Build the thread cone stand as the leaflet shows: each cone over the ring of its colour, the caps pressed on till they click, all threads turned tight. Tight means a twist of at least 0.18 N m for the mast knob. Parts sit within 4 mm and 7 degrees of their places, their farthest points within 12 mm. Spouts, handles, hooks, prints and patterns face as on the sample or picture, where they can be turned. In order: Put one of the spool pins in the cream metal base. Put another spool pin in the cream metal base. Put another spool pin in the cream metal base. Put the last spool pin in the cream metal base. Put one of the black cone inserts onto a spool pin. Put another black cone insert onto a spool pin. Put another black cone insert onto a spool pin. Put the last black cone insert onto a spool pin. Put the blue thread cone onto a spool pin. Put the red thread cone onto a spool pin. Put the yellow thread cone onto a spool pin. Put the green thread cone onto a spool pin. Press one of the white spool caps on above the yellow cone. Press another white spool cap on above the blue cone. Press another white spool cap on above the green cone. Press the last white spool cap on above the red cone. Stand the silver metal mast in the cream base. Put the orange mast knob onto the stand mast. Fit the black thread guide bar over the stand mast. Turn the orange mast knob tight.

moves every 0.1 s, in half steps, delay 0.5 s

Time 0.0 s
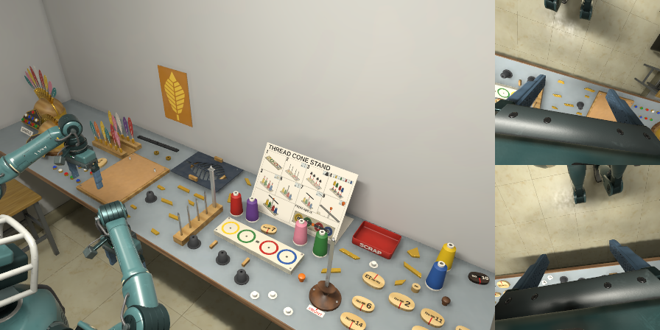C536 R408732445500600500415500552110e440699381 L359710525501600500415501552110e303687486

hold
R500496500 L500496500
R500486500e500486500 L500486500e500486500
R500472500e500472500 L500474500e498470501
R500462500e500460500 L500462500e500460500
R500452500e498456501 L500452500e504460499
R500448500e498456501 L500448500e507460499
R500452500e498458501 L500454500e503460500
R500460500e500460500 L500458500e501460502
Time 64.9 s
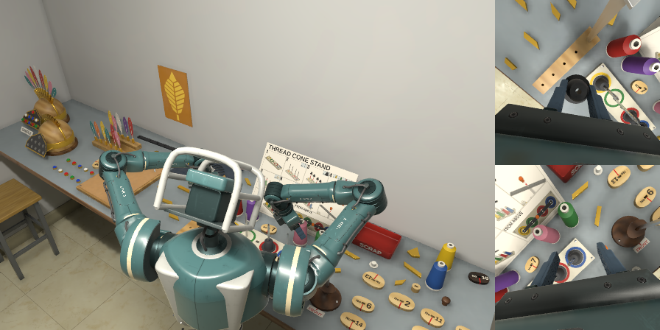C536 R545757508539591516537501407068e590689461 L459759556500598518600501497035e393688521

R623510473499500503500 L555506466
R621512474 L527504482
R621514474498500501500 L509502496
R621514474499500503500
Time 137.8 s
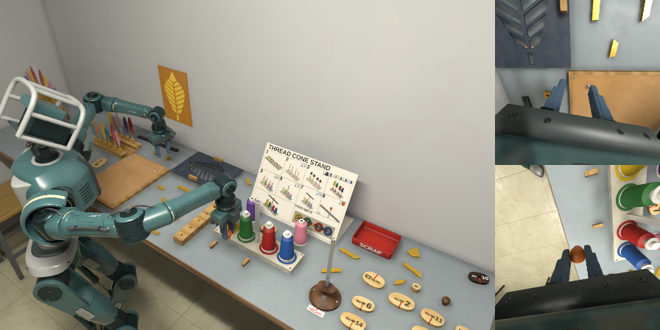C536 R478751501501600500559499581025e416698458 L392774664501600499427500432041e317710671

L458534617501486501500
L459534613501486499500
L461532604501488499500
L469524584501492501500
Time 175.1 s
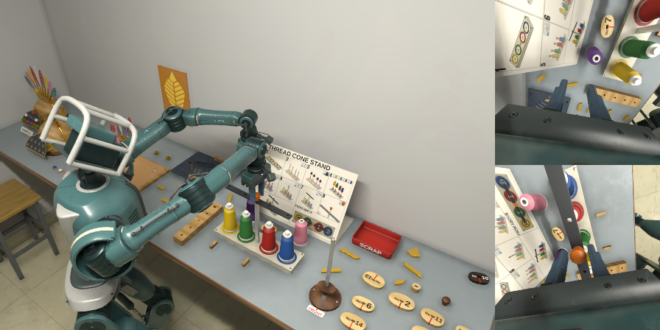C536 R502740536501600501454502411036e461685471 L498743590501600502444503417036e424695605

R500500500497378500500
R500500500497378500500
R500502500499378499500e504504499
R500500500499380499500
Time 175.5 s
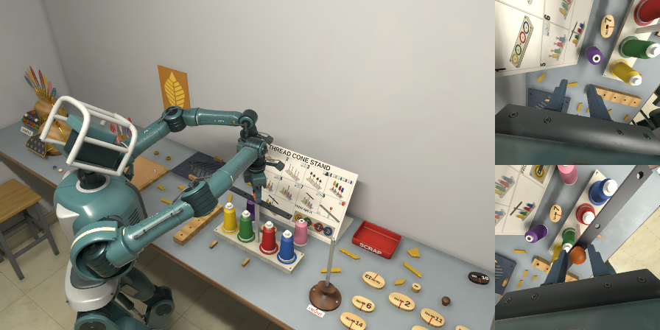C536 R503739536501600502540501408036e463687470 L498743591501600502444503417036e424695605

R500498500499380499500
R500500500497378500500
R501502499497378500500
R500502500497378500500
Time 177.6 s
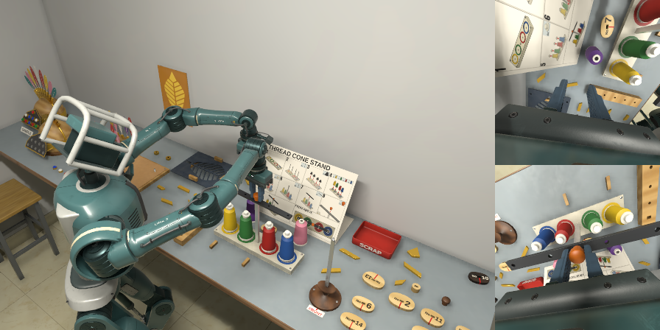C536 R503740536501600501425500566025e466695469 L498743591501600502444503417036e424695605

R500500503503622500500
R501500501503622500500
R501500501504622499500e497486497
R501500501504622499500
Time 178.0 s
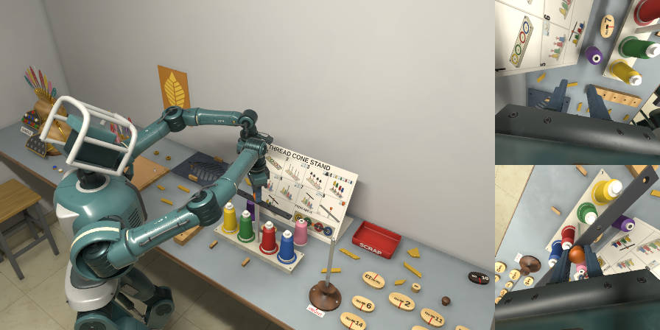C536 R503740535501600501495499600025e465693469 L498743590501600502444503417036e424695605

R501500501504622499500
R503500500504622499500
R503498500503620497500
R503498500501622499500
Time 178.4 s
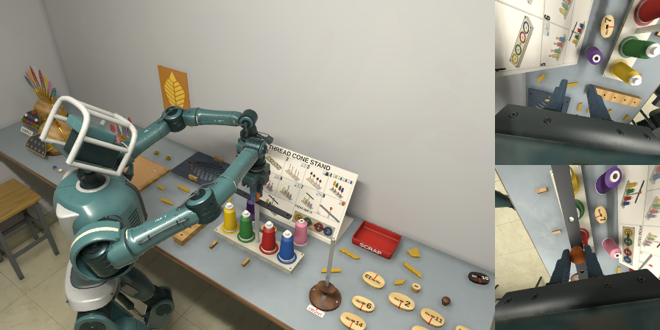C536 R502740535501600500575499566025e464691470 L498743590501600502444503417036e424694605

R503498500501622499500
R503498500500622497500e490482504
R500498500500622497500
R500498500501622499500
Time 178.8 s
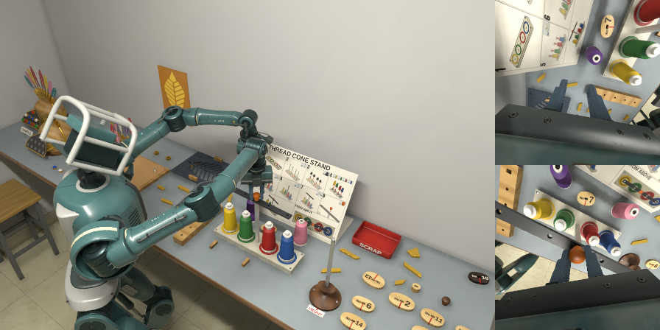C536 R502740536500600501598500482025e464690470 L498743591501600502444503417036e424694605

R500498500500622500500
R500498500501622501500
R500498500501622501500
R500498500503622500500
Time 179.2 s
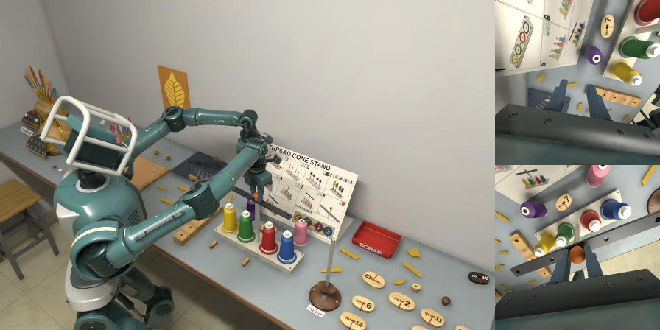C536 R503740536501600502547501412025e463687470 L498743591501600502444503417036e424695605

R500498500503622500500e489482506
R499498501503622500500
R500498503503622500500
R501498501504622499500
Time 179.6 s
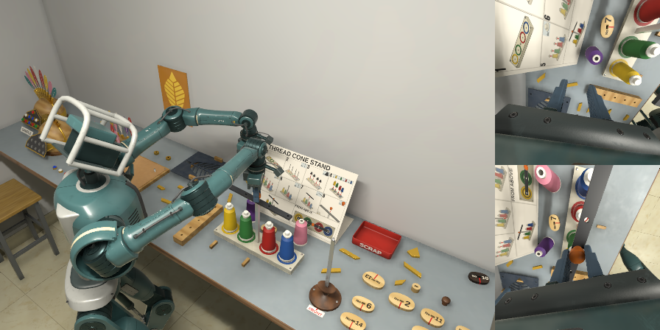C536 R503740536501600501460501408025e461685471 L498743591501600502444503417036e425695605

R503498500504614499500
R501498499501570499500
R500498500499526499500
hold
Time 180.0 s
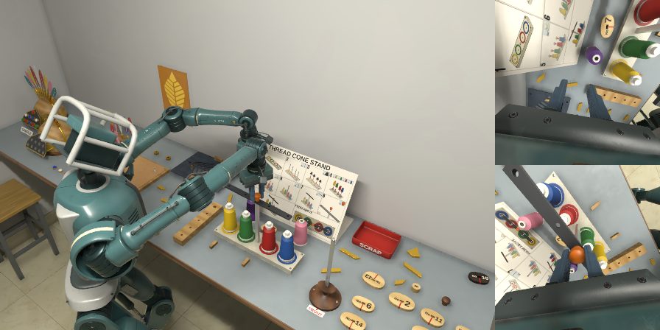C536 R502740536500600501404501474025e459682473 L498743591501600502444503417036e425695605

hold
hold
hold
R501496499
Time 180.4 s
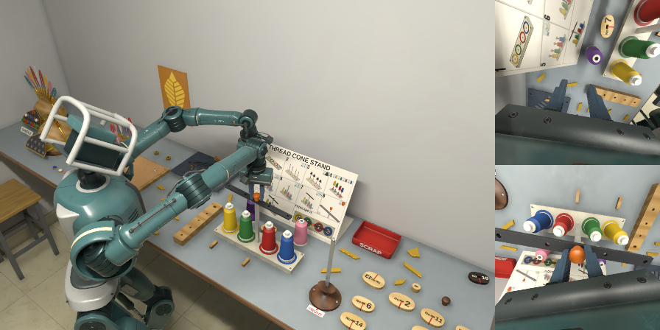C536 R502740536501600501404500527025e458681473 L498743591501600502444503417036e424695605

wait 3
R499496499500500497511
hold
R500496500
hold
R500502500499474501500
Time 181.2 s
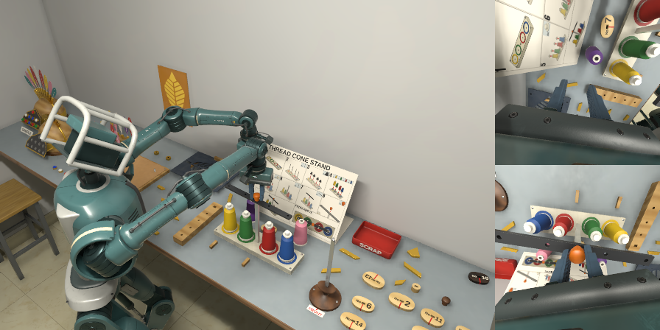C536 R503740536500600501404500527025e458681473 L498743591501600502444503417036e424695605

R500502500497426500500
R500500500499392499500
R500500500499380499500
R500500497497378500500
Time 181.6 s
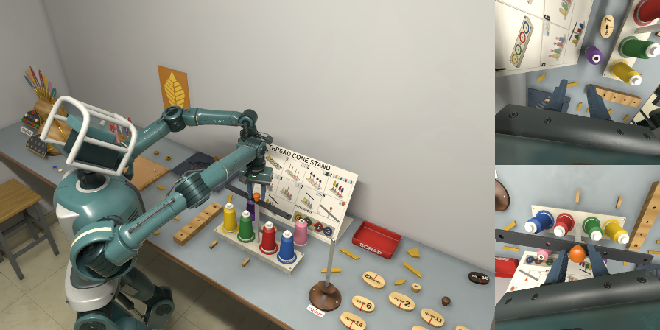C536 R503739536502600501404501527036e458680473 L498743590501600502444503417036e425695605

R500502500497380500500
R500502500499380499500e507506498
R500500500499378499500
R500500500499378499500
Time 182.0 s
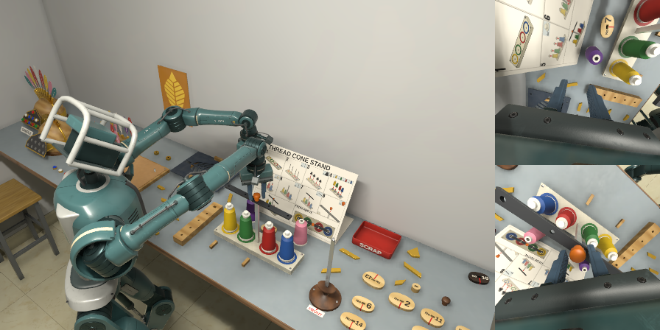C536 R503739535502600501408502460036e460683472 L498743590501600502444503417036e424695605

R500500500497378500500
R500500500497378500500
R500500500499378499500
R500502500499378499500
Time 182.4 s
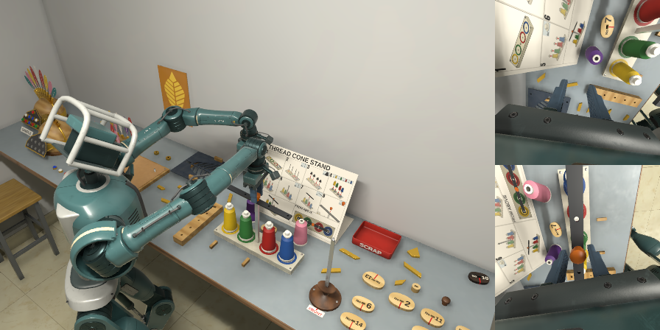C536 R503740535502600501474502403036e461685471 L498743591501600502444503417036e424695605

R500500500499380499500
R500500500497380500500
R500502500497380500500
R500500500499378499500
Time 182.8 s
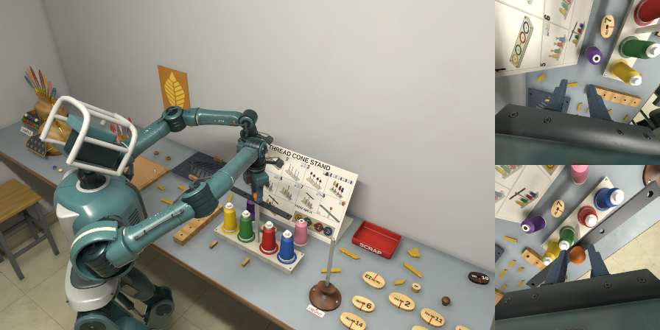C536 R503740535501600502560501420036e463688470 L498743591501600502444503417036e424695605

R500500500499378499500e501502496
R500500500497378500500
R500500500497378500500
R500502500499378499500
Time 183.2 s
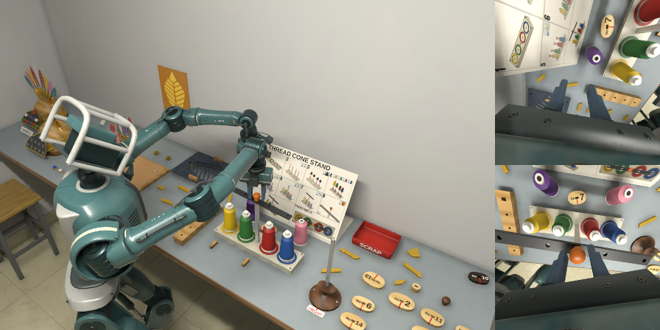C536 R503740535501600501600499495036e464690470 L498743591501600502444503417036e424695605

R500500500499380499500
R500500500497380500500
R499500501497378500500
R499500501497378500500
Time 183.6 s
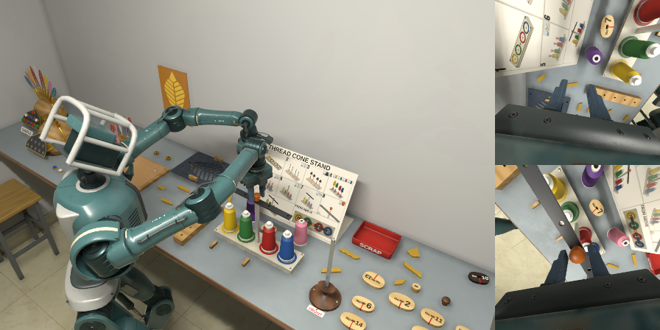C536 R503740535501600501565498576036e465692469 L498743591501600502444503417036e424695605

R500500500499380499500
R500500500499406499464
R501502499499452499500
R500500500
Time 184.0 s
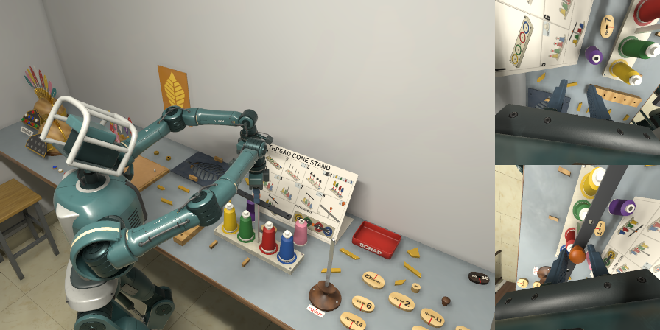C536 R502740536501600501482499598036e466694469 L498743591501600502444503417036e424695605

hold
hold
hold
hold
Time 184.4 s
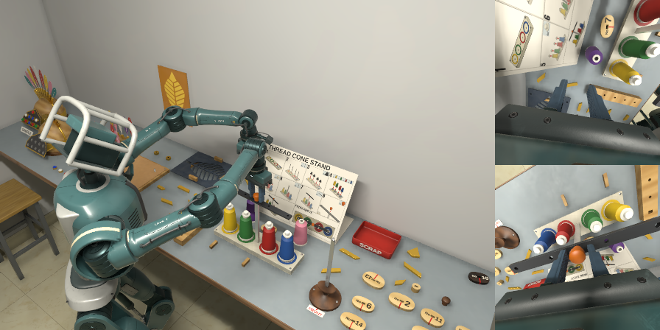C536 R503740535502600501426500567028e466695469 L498743590501600502444503417036e424695605

hold
hold
hold
R499500501
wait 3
R500500500501550501500
R500500500503600503500e496490501
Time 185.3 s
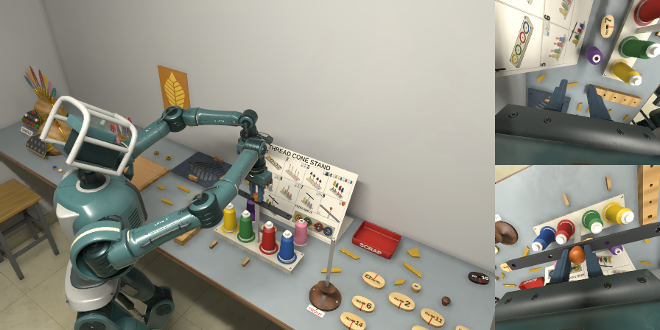C536 R503740535502600501425500567025e466695469 L498743590501600502444503417036e424695605

R500500500504620501500
R501500501503620500500
R501500501504620501500
R501500501504622501500
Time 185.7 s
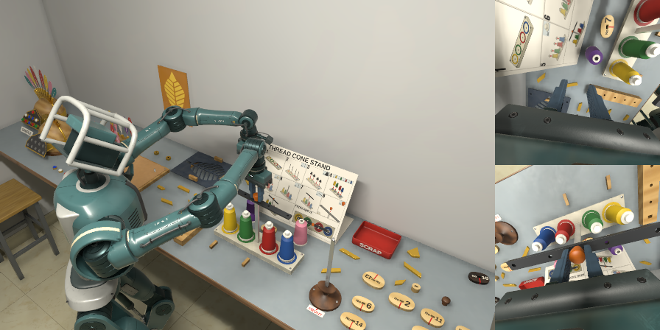C536 R502740536502600501428501569025e466695469 L498743590501600502444503417036e424695605

R501500501504622499500
R500500503504622499500
R501500501504622499500
R503500503504622499500e496484496
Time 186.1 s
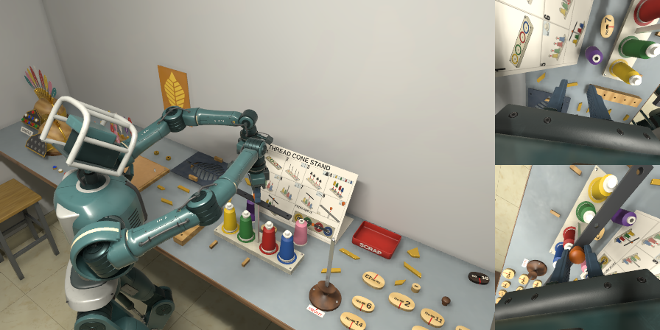C536 R502740535501600500507500600025e465693470 L498743590501600502444503417036e424695605

R503500503503620497500
R503500500503620497500
R503500500501622496500
R503500500501622496500
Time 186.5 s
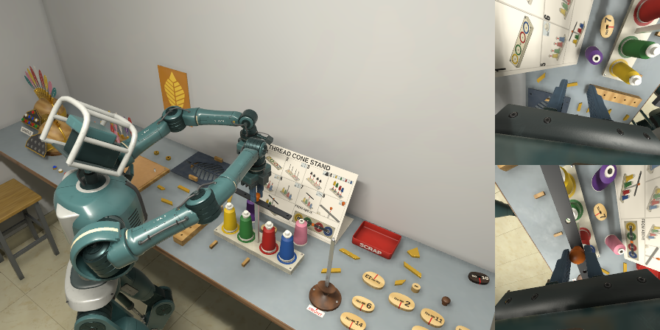C536 R502740535500600500582500557025e464692470 L498743590501600502444503417036e424695605

R503500500500620497500
R501500499501622499500
R501500499500622500500
R501500499500620500500
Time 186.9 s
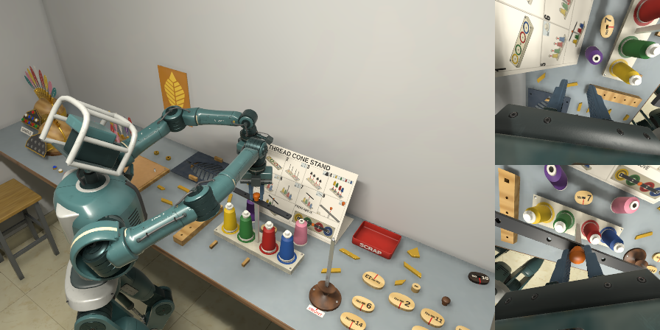C536 R502740536500600502596501472025e464689470 L498743591502600502444503417036e424694605

R500500500500622500500e489482509
R500500500500622500500
R500498500500622500500
R500498500503620500500
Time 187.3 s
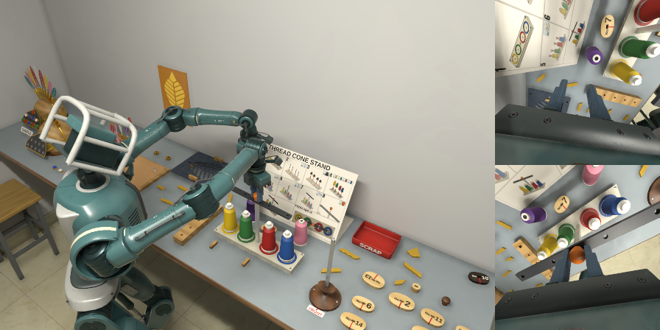C536 R502740536501600502538502407025e463687470 L498743591501600502444503417036e424694605

R500498500503620500500
R500498500503622500500
R501498501503622500500
R501498501503614500500
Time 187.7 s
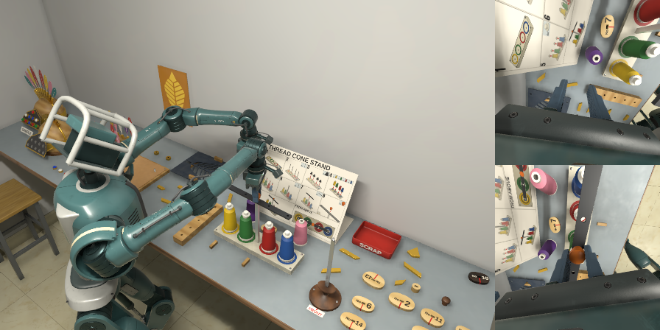C536 R503740536501600501452502413025e461684471 L498743591501600502444503417036e424695605

R501498501503572500500
R500498500501526499500
R500498500
hold
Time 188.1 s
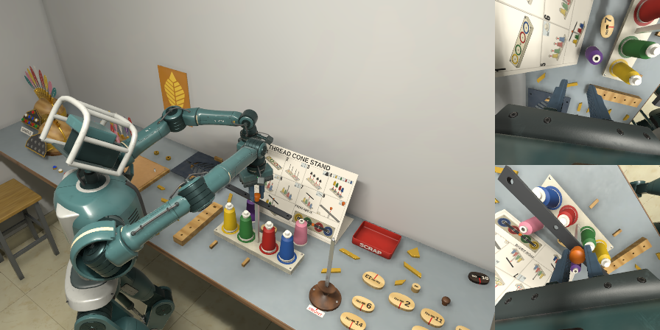C536 R502740535501600501401501483025e459682473 L498743591501600502444503417036e424695605

R501498501501500499511
hold
hold
hold
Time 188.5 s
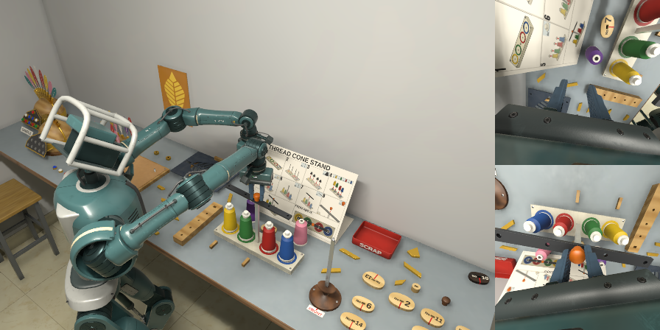C536 R502740536501600501403500526025e459681473 L498743590501600502444503417036e424695605

R500500500499492499500
R499500499497452500500
R499502499497410500500e504506499
R501502499497388500500
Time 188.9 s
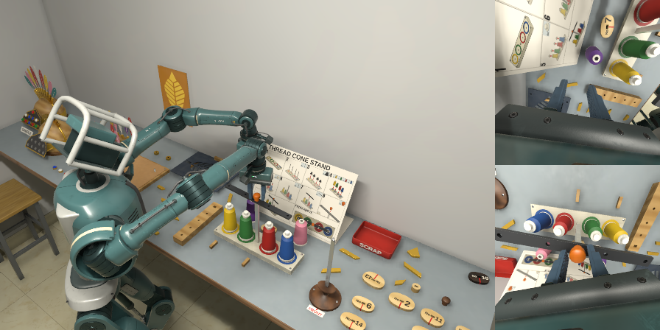C536 R503740536501600502403501526036e459681473 L498743590501600502444503417036e424694605

R500500500499384499500
R500500500499384499500
R500502500497382500500
R500502500497382500500
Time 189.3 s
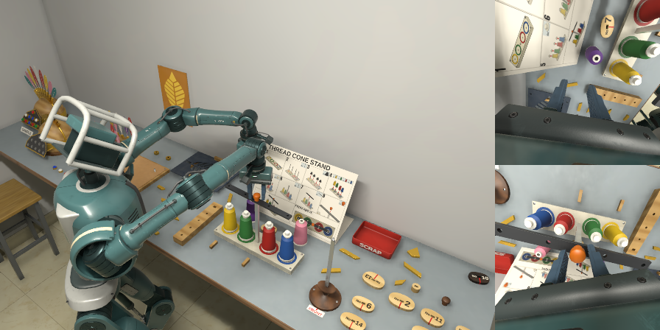C536 R502740536501600501400501502036e459682473 L498743591501600502444503417036e424695605

R500500500499382499500
R500500500499382499500
R500500500497384500500
R500500500497384500500
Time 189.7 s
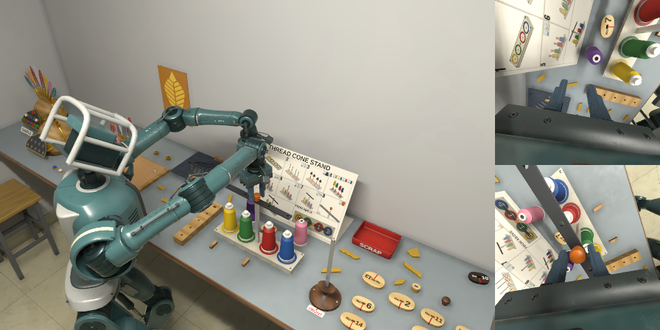C536 R502740536502600501432502426036e461684471 L498743590501600502444503417036e424695605

R500500500499382499500
R500500500499382499500e503504497
R500500500497384500500
R500500500497384500500
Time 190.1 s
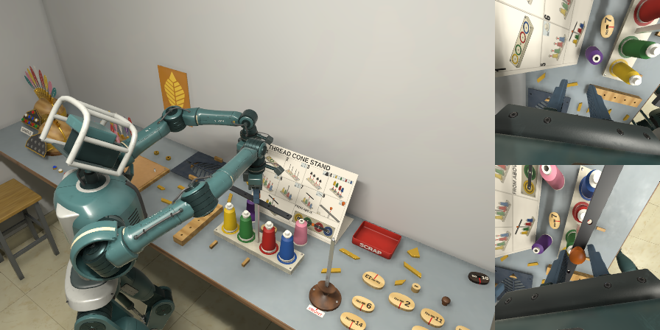C536 R503740536501600501513501401036e463687470 L498743590501600502444503417036e424695605

R499502501499390499464
R500502500500432500500
R500500500500476500500
hold
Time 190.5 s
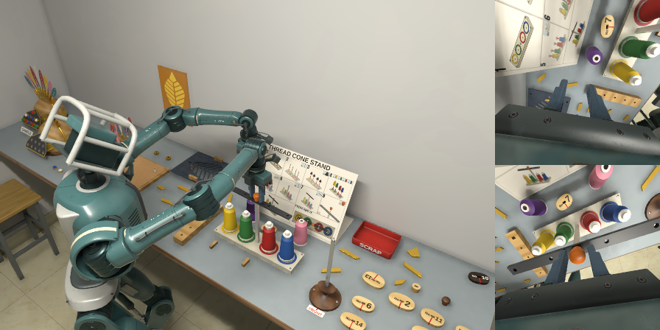C536 R503740536501600501584500445036e464689470 L498743590501600502444503417036e424695605

hold
R501500499500500500500
hold
hold
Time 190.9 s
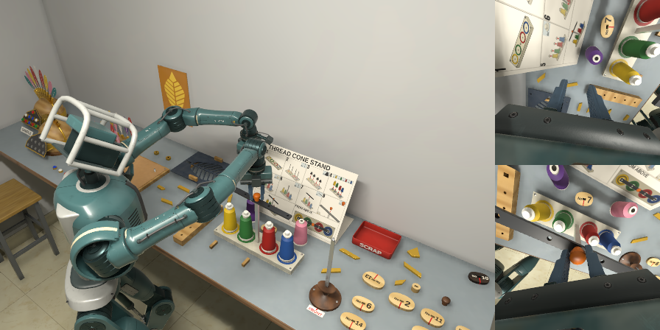C536 R503740536501600502600499505026e464690469 L498743590501600502444503417036e424695605

hold
R500500500500548500500
R500500500501594501500
R500500500501614501500
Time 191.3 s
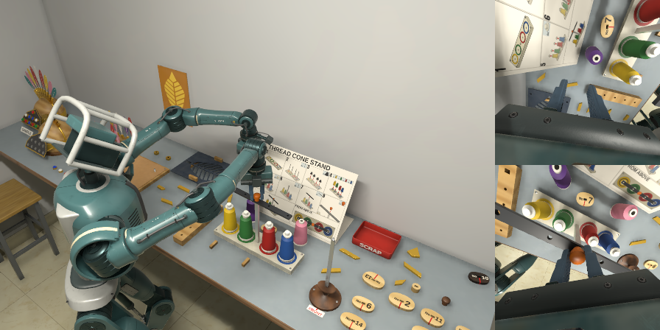C536 R503740536501600502600499505025e464690469 L498743591501600502444503417036e424695605

R499500501503614500500
R499500501503614500500e493482504
R500500500503610500500
R500498500501580501500
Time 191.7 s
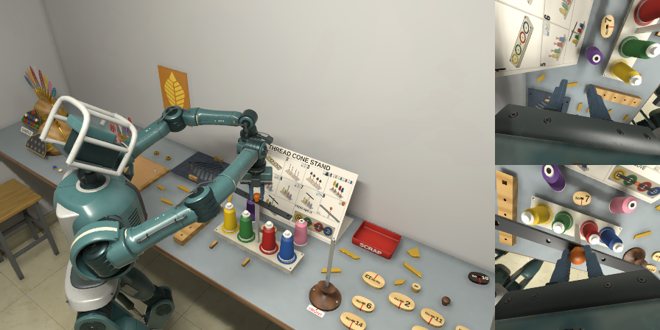C536 R503740535501600501593500462025e464690469 L498743590501600502444503417036e424695605

R500498503501548501500
R500498503503532500500
R499498501501530499500
R500498500503530500500
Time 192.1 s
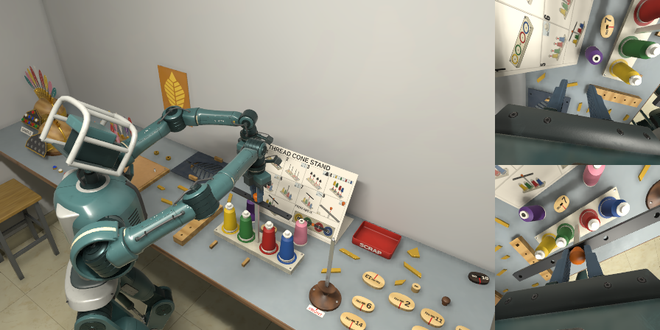C536 R503740535501600501544500410025e463687470 L498743590501600502444503417036e424695605

R500498500503530500500
R500498500503530500500
R501498501503528500500
R500498503503528500500
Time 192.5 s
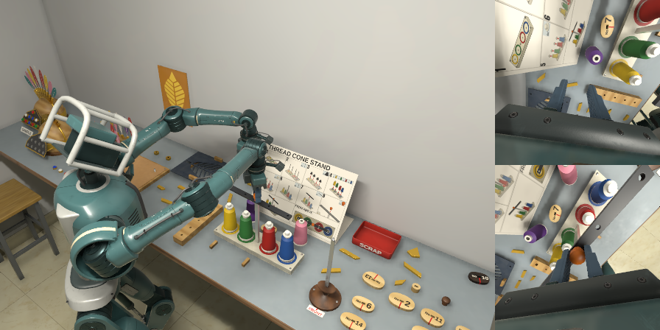C536 R503740535502600501515500401025e462686471 L498743590501600502444503417036e424695605

R500498503503530500500
R499498501503530500500
R500498500503530500500
R501498501503530500500
